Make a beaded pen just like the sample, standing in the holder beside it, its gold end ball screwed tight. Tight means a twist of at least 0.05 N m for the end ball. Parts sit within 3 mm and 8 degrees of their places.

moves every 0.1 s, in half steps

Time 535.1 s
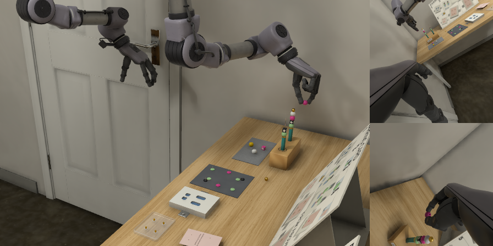C526 R595634570501597476597494477002t514534625i521557625m505545565r488542558l472539553e502588544 L457645640500600500406500534096t515512623i526395624m505394625r484394622l460398603e388569593

R435490419
R435500416
R438502419t502507498i499493498
R452504438t502505499i500495499m500499501r500499501l500500501
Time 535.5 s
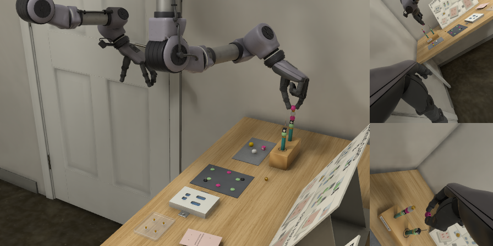C526 R584632555501597476597494477002t513534625i521557625m505545565r488542558l472539552e490585525 L457645640500600499406500534096t515512623i526395624m505394625r484394622l460398603e388569593

R470506463m500499502r500499502
R485506484l500500502
Rm500500502
hold
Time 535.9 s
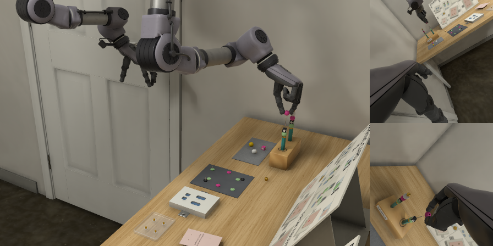C526 R578633548500597476597494477002t514533625i521558626m505544566r488541559l473539554e486583519 L457645640500600500406500534096t515512623i526395624m505394625r484394622l460398603e388569593

hold
hold
R500508500501500494500
R498514501503500490500
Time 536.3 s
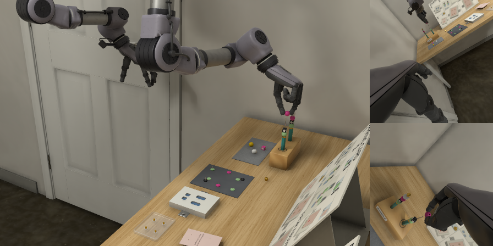C526 R578634549501597476597493477002t514533625i521558626m505544567r488542559l473539554e486583519 L457645640500600500406500534096t515512623i526395624m505394625r484394622l460398603e388569593

R497516502
R497514502502500496500
R501512502
R500510500
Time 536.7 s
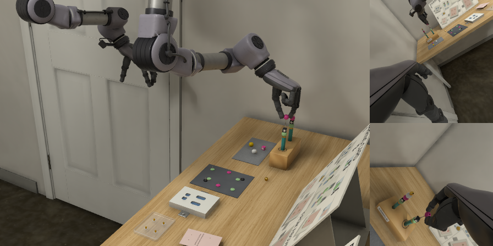C526 R578637549505597477597490477002t514533625i521558626m505544567r488542559l473539554e484583520 L457645640500600500406500534096t515512623i526395624m505394625r484394622l460398603e388569593

hold
R500502500
hold
hold
R500512500
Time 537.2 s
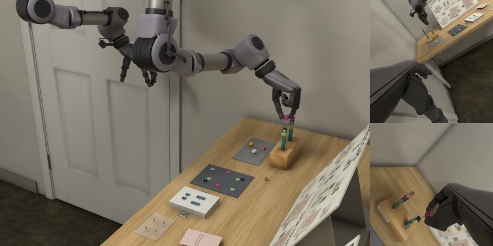C526 R578638549505597477597490477002t514533625i521558626m505544567r488542559l473539554e484583520 L457645640500600500406500534096t515512623i526395624m505394625r484394622l460398603e388569593

R499524498
R499534498
R500534497503500500500t501504499i500496498r500500501
Rt500501500i500499500r500500501
